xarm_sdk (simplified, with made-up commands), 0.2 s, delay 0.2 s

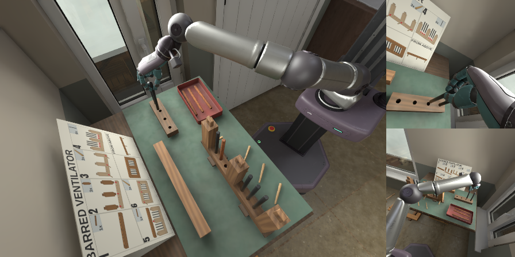R 595 -488 197, 7 -5 -100, 82 -57 9, 2, tips 16 40 124, 21 57 124, 3 58 123, -10 40 66, -21 39 59. Base. Camera 812 0 707, -33 -42 -85, -72 69 -6
arm.set_servo_cartesian([594.6, -487.7, 197.3, 175.0, -0.1, 55.2])
arm.set_gripper_position(20)
arm.move_thumb(16.4, 40.1, 124.2)
arm.move_index(21.1, 56.7, 123.6)
arm.move_middle(3.4, 58.0, 122.7)
arm.move_ring(-9.6, 40.0, 65.7)
arm.move_little(-21.0, 39.4, 59.5)
base.move(0.0, 0.0, 0.0)

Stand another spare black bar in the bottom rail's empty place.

arm.set_servo_cartesian([594.6, -487.7, 202.0, 175.0, -0.2, 55.2])
arm.set_gripper_position(0)
arm.move_thumb(16.3, 48.6, 121.2)
arm.move_index(20.8, 53.4, 122.8)
arm.move_middle(4.3, 53.8, 120.9)
arm.move_ring(-9.5, 40.0, 66.3)
arm.move_little(-21.5, 39.4, 59.9)
base.move(-0.2, 0.0, 0.0)
